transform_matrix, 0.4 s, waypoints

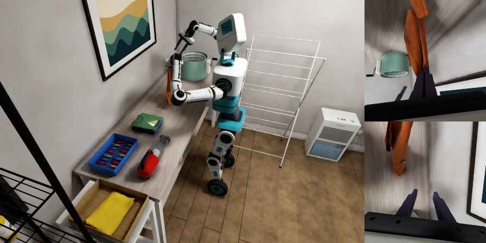R 529 -197 419, 53 3 -85, 84 -17 52, 49. L 501 44 387, 49 -65 -57, 81 58 3, 3. Base. Camera -153 1513 1111, 28 -73 -62, -94 -35 0
right matrix: 0.129 0.837 0.532 0.529 0.985 -0.172 0.032 -0.197 0.118 0.519 -0.846 0.419; gripper: 0.049
left matrix: -0.313 0.812 0.493 0.501 0.482 0.583 -0.655 0.044 -0.819 0.033 -0.573 0.387; gripper: 0.003
base: 0.000 0.000 0.000

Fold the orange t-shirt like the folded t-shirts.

right matrix: 0.078 0.876 0.476 0.513 0.950 -0.210 0.231 -0.192 0.302 0.434 -0.849 0.383
left matrix: -0.262 0.881 0.394 0.485 0.539 0.472 -0.697 0.071 -0.800 0.030 -0.599 0.408; gripper: 0.000
